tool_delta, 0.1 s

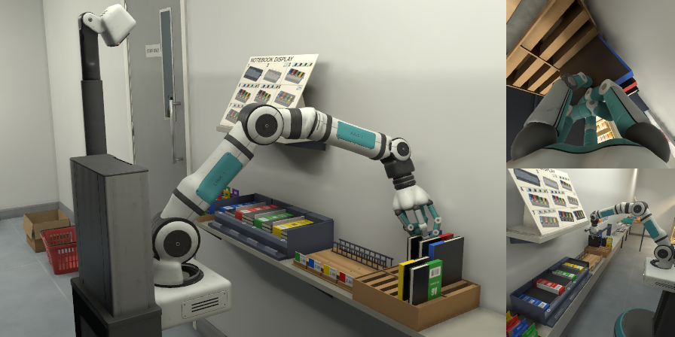R 460 472 1404, 28 92 -25, 48 -37 -80, 17, tips 0 -9 145, -15 4 116, 10 17 145, -12 17 146, 20 8 90. Base. Camera 637, 0 19 98, 100 2 0

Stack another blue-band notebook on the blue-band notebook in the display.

R502506486499500500485t500515489i498501497m494486492r507488493l500499504 B500500500
